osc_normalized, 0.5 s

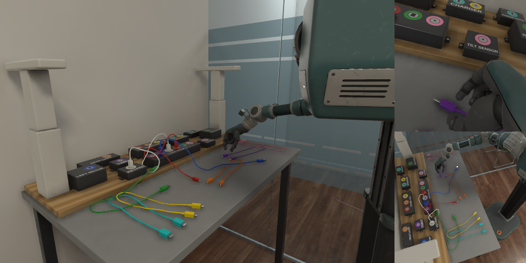R 363 -591 44, 19 34 -92, 86 -50 -1, 12, tips 15 28 124, 15 66 125, 6 44 74, -10 40 66, -22 39 59. Base. Camera 154 533 402, 31 -92 -23, -95 -31 -1

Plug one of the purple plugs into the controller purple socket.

[0.061, 0.015, -0.200, 0.349, -0.198, -0.050, 0.76, 0.000, 0.000, 0.000, 0.000, 0.000, 0.000, 0.000, 0.000, 0.000, 0.000, 0.000, 0.000, 0.000, 0.000, 0.000, 0.000, 0.000, 0.000]
